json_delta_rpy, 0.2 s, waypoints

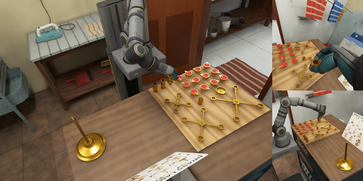R 486 3 264, -25 40 -88, 85 52 0, 22, tips 13 21 104, 18 56 105, 3 56 105. Base. Camera 1013 -363 830, -66 24 -71, 44 89 -12

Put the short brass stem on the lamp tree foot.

{"arm": {"position": {"x": 20.0, "y": -68.0, "z": 13.6}, "rotation": {"roll": -0.4, "pitch": -0.6, "yaw": -13.5}, "grip": 0.09, "thumb": {"thumb_x": 0.8, "thumb_y": 9.7, "thumb_z": -2.1}, "index": {"index_x": -0.3, "index_y": -5.4, "index_z": -1.3}, "middle": {"middle_x": 0.3, "middle_y": -4.6, "middle_z": -1.7}}, "base": {"forward": 0.1, "left": 0.0, "turn_left": 0.0}}
